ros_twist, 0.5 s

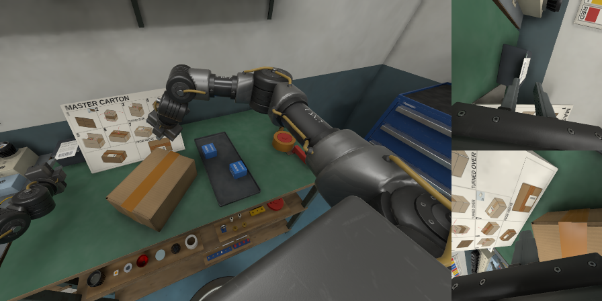R 682 -54 177, 51 30 -81, -63 -52 -58, 0. L 803 339 104, 98 1 -20, 20 0 98, 26. Base. Head -29 45. Camera 121 -40 600, 61 -34 -71, -49 -87 0

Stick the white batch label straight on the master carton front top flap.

right_twist: {linear: {x: 0.000, y: 0.000, z: 0.000}, angular: {x: 0.00, y: 0.00, z: 0.00}}
right_gripper: {position: 0.000}
left_twist: {linear: {x: 0.063, y: -0.013, z: -0.031}, angular: {x: 0.00, y: 0.00, z: 0.00}}
left_gripper: {position: 0.026}
cmd_vel: {linear: {x: 0.000, y: 0.000}, angular: {z: 0.000}}
head: {pan: 0.00, tilt: 0.00}
